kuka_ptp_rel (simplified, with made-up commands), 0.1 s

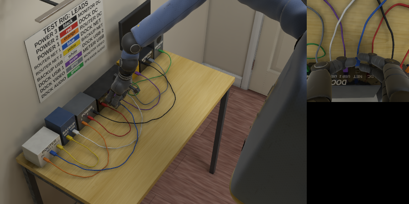R joints 84 34 -124 83 -40 -11 50, 875 -256 45, 26 5 -96, 0 100 5, 4, tips 0 -15 158, 15 8 161, -15 14 161. Torso joints 922. Base. Camera -13 810 1370, 39 -61 -69, -84 -55 0

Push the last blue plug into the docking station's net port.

PTP_REL {A1 -0.28, A2 0.19, A3 0.32, A4 -0.36, A5 1.02, A6 0.09, A7 -0.53}
GRIP(0.0)
